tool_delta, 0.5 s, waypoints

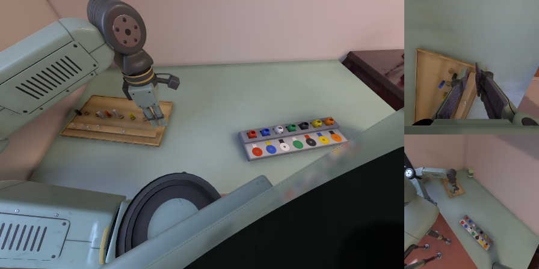R -139 336 276, 1 100 0, 19 0 -98, 17. Base. Head -27 57. Camera 428, 0 84 54, 100 0 0

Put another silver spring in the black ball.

R363478515500499500500 B500500500
